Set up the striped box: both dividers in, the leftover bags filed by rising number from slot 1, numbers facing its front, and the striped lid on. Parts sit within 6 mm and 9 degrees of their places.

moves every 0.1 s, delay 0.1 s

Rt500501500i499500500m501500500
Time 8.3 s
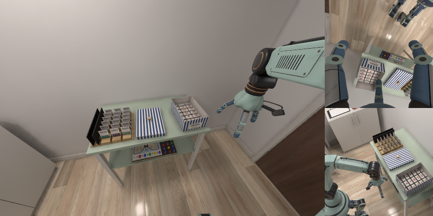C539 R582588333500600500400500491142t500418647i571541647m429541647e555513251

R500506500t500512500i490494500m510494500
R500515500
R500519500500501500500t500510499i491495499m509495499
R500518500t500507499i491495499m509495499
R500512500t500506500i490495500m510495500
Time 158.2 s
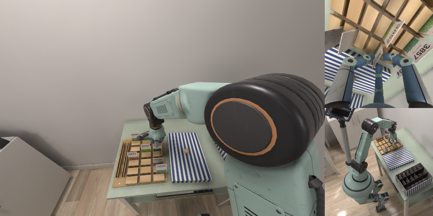C539 R493637336500600500492500600024t500480647i518510647m483510647e533526276

Rt500505500i495497500m505497500
R501500499
Rt500505500i495497500m505497500
R500500499t500505500i494497500m505497500
Rt500505500i494497500m505497500
Rt500505500i494497500m505497500
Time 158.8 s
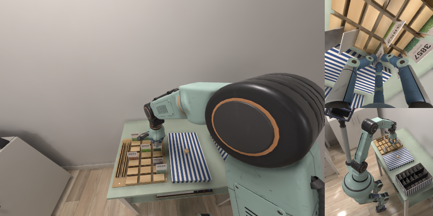C539 R493637335500600500492500600007t500488647i510506647m490506647e534526276

Rt500505500i494497500m505497500
Rt500500499i495497499m506497499
Rt500503498i495497497m504497497
R500499500t500507496i492495494m508495494
R500490500t500510495i489493492m511494492
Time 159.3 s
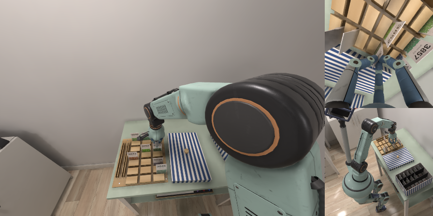C539 R493637335500600500492500600001t500490647i506504647m493504647e534526276

R500477500
R500462499
R501450500t500509496
R504443501
R511443502
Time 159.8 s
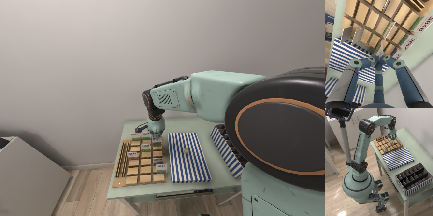C539 R494615335500600500492500600000t500491646i506503647m494504646e538520268

R530455505
R549471507
R560485509
R563494510499499500500
R563499510
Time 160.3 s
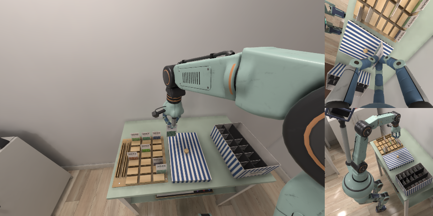C539 R516601339499600500491500600000t500491646i506504647m494504646e546516261

R564501510500499499500
R565501510
R565501510
R565501510499499499500
R565501510
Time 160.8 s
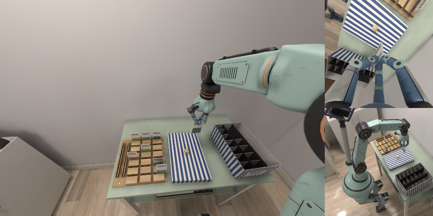C539 R550600344499600499490501599000t500491646i506504647m494504646e552516260

R565502511
R565502511500499498500
R565502510
R565502510499499499500
R564504510
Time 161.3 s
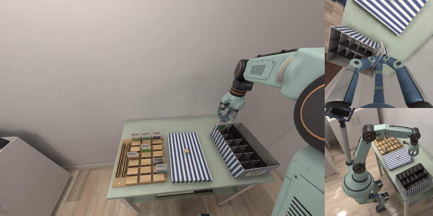C539 R589600350499600498488502599000t500491646i506504647m494504646e562521271

R560507509
R549511507
R535515505
R519515503
R508512502
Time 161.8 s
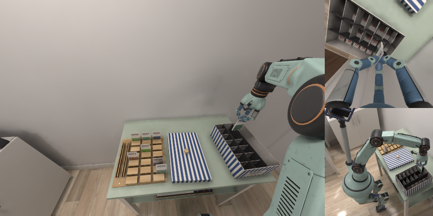C539 R611606353499600497488503599000t500491646i506504647m494504646e571527279

R502507501
R500503500
hold
hold
R500506501501500500500
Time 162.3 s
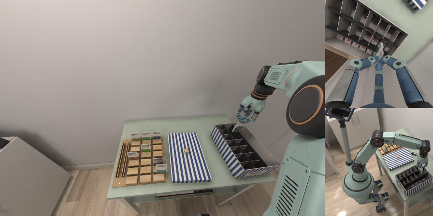C539 R612608354500600497488503599000t500491646i506504647m494504646e572528280

R500513501502500500500
R500522500
R500528500
R500533500
R500534500
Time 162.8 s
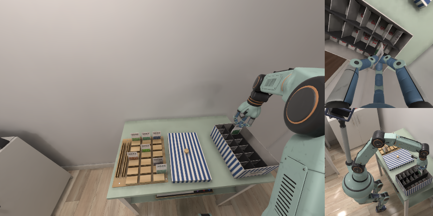C539 R612619354500600499488501599000t500491646i506504647m494504646e573529282

R500534500
R500533500
R500526500
R500518500
R500511500
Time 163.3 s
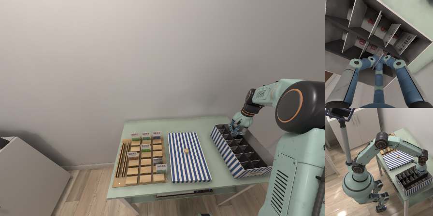C539 R612636354500600499488501599000t500491646i506504647m494504646e575534287

R500507500
R500504500
R500502500
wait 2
R499500500t500504498i494497497m505497497
R499499500t500499500i499500500m501500500
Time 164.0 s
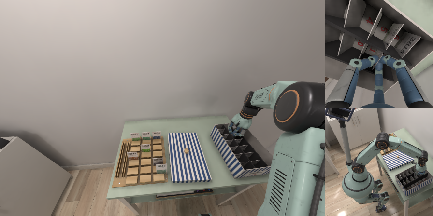C539 R612638354500600499488501599000t500491646i506504647m494504646e575534288

R500497500t500498500i502501500m498501500
R500494500t500496500i504502500m497502500
R500487500t500490499i510505499m491505499
R499479500t500490500i510505500m491505500
R494468500t500494500
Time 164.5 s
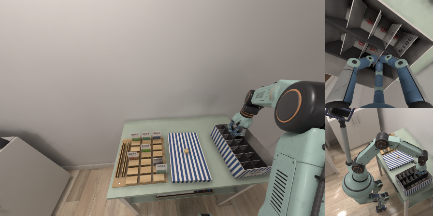C539 R612634354500600499488501599014t500483646i512507646m488507646e574532286

R485460501t500499500
R466468501
R448482501
R439492502500501500500
R438497502
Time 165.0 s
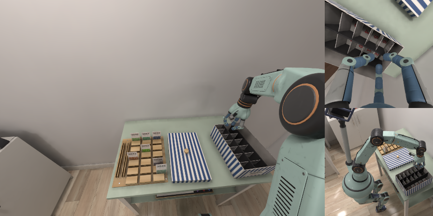C539 R598619354500600499488501599024t500480646i517510647m483510646e567526280

R438500502
R438500502
R437500502500501501500
R438500501
R438501502
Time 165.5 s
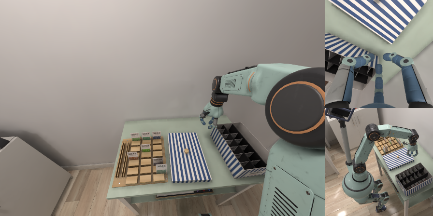C539 R561618355501600500490501599024t500480646i517510647m483510647e554523275

R438500502500501501500
R438500502
R438500502
R438500502
R438501501500501501500
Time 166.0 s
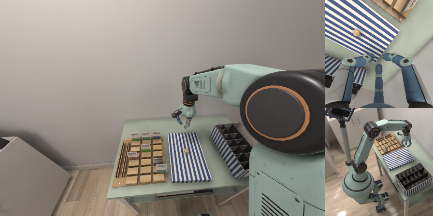C539 R530618356501600500491500600024t500480646i517510647m483510647e546524277

R438503501
R440507502
R447519502
R457531501
R476534501
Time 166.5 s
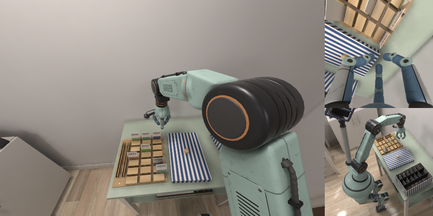C539 R498622356501600500492501600024t500480646i517510647m483510647e534531284

R492531500501500501500
R500522500
R501512500
R500506500
R500504500
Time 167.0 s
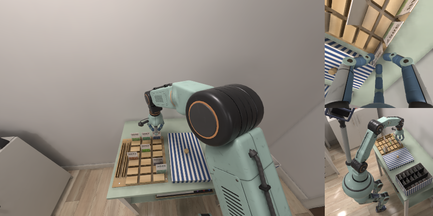C539 R491636356500600500492500600024t500480646i517510647m483510647e529536288

hold
hold
hold
R501501500t500504500i495497500m504497500
R501503500
R501503500t500504500i495497499m504497500
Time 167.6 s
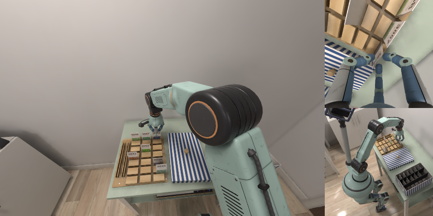C539 R491638357500600500491500600018t500483646i514508647m485508647e529536289

R501503499t500504500i495497499m504497500
R501502499t500504500i495497500m504498500
R501501500t500504500m505498500
Rt500504500i496498500m505498500
Rt500504500i495497500m505497500
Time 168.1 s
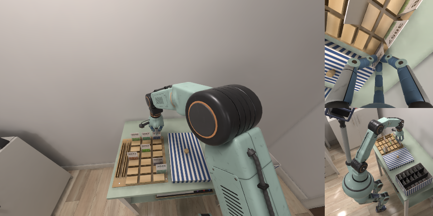C539 R492639356500600500491500600005t500489646i508505647m491505647e529536289

Rt500505500i495497500m505497500
R500499500t500502499i497498498m503498498
R500490500t500505497i493496495m507496495
R500478500t500508495i489493492m511493492
R500462500
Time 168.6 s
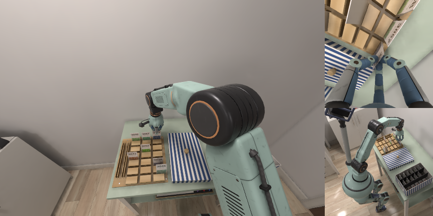C539 R492635356500600500492500600000t500490646i506504647m494504647e530536288

R500450500t500508496i489493493m511493493
R502442500
R508440501t500508496
R528452502
R548469503
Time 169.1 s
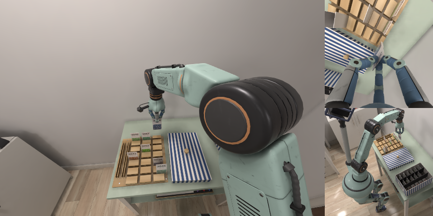C539 R498606357500600501491499600000t500491646i506503646m494504646e536528280

R559483504
R563493504499499500500
R565498504
R564500504
R565500504499499499500
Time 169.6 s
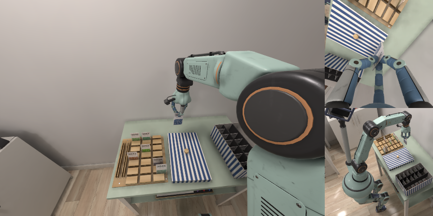C539 R531601359499600500491500600000t500491646i506503646m494504646e547523275

R565500504
R565501504
R564501504500499499500
R564500504
R564500504
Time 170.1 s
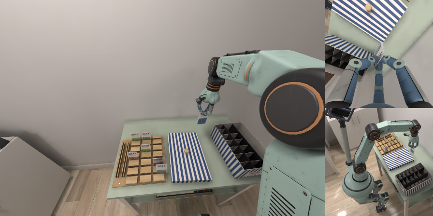C539 R566601361499600499489501599000t500491646i506503646m494504646e557524277

R565500504
R564501504499499499500
R562503504
R560506504
R549511503
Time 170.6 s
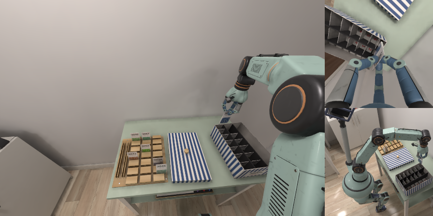C539 R600602363499600498488502599000t500491646i506503646m494504646e570530285

R534514502
R519513501
R507510501
R502507500
R500504500
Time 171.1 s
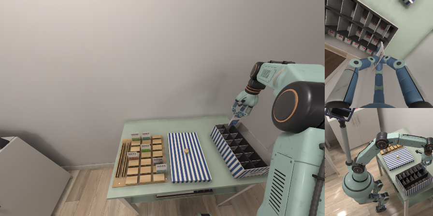C539 R610608364500600498488502599000t500491646i506503646m494504646e574534287

hold
hold
hold
R500503500
R500507501501500500500
R500512501502500500500
